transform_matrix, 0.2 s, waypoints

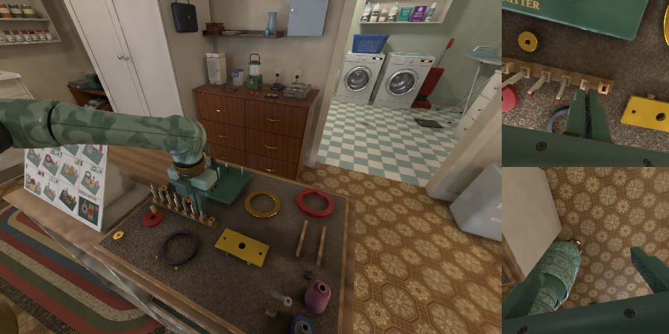R 402 -363 232, -1 0 -100, 0 -100 0, 110. L 455 303 79, 0 0 -100, -1 -100 0, 4. Base. Camera 198 36 469, 73 33 -60, 41 -91 0
right matrix: 1.000 -0.002 -0.009 0.402 -0.002 -1.000 0.001 -0.363 -0.009 -0.001 -1.000 0.232; gripper: 0.110
left matrix: 1.000 -0.010 -0.003 0.455 -0.010 -1.000 0.001 0.303 -0.003 -0.001 -1.000 0.079; gripper: 0.004
base: 0.000 0.000 0.000

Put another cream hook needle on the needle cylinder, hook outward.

left matrix: 0.999 -0.045 0.000 0.458 -0.045 -0.999 0.000 0.306 0.000 0.000 -1.000 0.109; gripper: 0.000
